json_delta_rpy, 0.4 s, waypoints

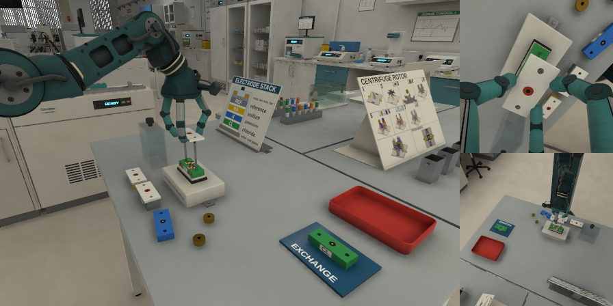R 544 183 160, 0 1 -100, -100 -6 0, 46, tips 0 -37 153, 24 14 150, -25 14 151. Base. Camera 343 -419 385, 44 80 -41, 88 -48 0

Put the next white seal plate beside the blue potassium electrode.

{"arm": {"position": {"x": -17.2, "y": -19.3, "z": 25.5}, "rotation": {"roll": -0.4, "pitch": 0.1, "yaw": -1.5}, "grip": 0.21, "thumb": {"thumb_x": 0.0, "thumb_y": 10.9, "thumb_z": -3.0}, "index": {"index_x": -5.0, "index_y": -3.0, "index_z": -2.1}, "middle": {"middle_x": 4.9, "middle_y": -3.0, "middle_z": -2.0}}, "base": {"forward": 0.1, "left": 0.0, "turn_left": 0.0}}
